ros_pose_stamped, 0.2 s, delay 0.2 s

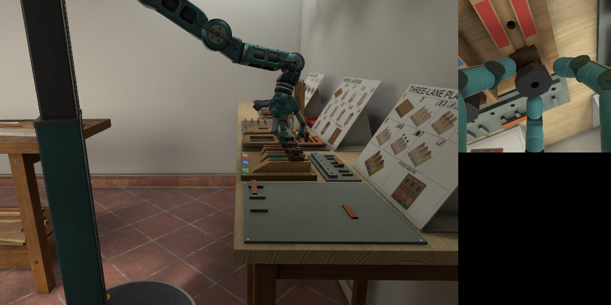R 581 -144 79, 26 8 -96, 92 27 27, 43, tips 0 -30 152, 26 15 153, -26 15 152. Base. Camera -26 -1055 321, 38 89 -26, 92 -39 -1
pose: {position: {x: 0.5812, y: -0.1444, z: 0.0794}, orientation: {x: 0.594, y: 0.793, z: 0.109, w: 0.080}}
gripper: {position: 0.0435}
thumb: {thumb_x: 0.0000, thumb_y: -0.0300, thumb_z: 0.1521}
index: {index_x: 0.0260, index_y: 0.0150, index_z: 0.1526}
middle: {middle_x: -0.0261, middle_y: 0.0151, middle_z: 0.1524}
base: {forward: 0.0000, left: 0.0000, turn_left: 0.000}

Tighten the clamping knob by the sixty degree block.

pose: {position: {x: 0.5819, y: -0.1443, z: 0.0784}, orientation: {x: 0.194, y: 0.972, z: 0.132, w: 0.026}}
gripper: {position: 0.0430}
thumb: {thumb_x: 0.0000, thumb_y: -0.0293, thumb_z: 0.1520}
index: {index_x: 0.0261, index_y: 0.0145, index_z: 0.1527}
middle: {middle_x: -0.0255, middle_y: 0.0146, middle_z: 0.1523}
